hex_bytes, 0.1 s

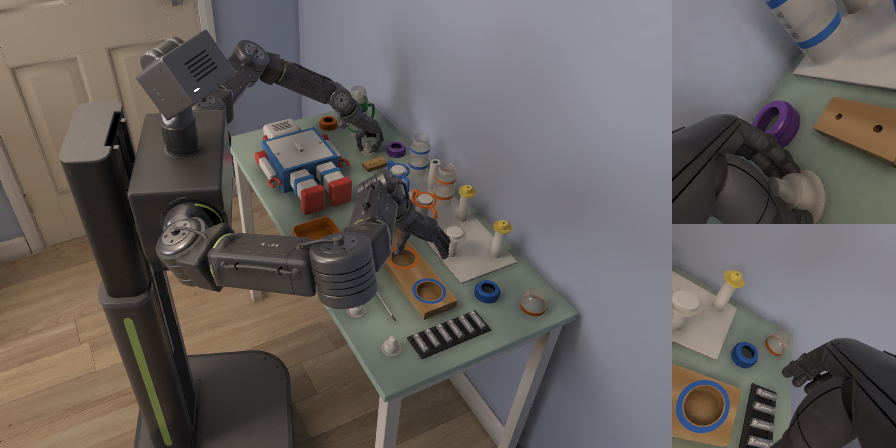R 182 944 964, 0 100 0, 100 0 10, 80, tips 13 -7 104, 18 86 105, 3 86 106, -11 86 102, -23 85 87. L 106 1131 1599, 0 100 0, -99 0 -10, 26, tips 12 -16 105, 20 -55 106, 5 -56 106, -9 -34 56, -18 -33 50. Base. Camera 1147, 0 67 74, 100 0 0

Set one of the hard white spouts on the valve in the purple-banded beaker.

800800800800800800025800800800800800800800800800800800800800800800809801755800800800E118017E87F77FF80D7FD8008008008008007F38098017E9800800800
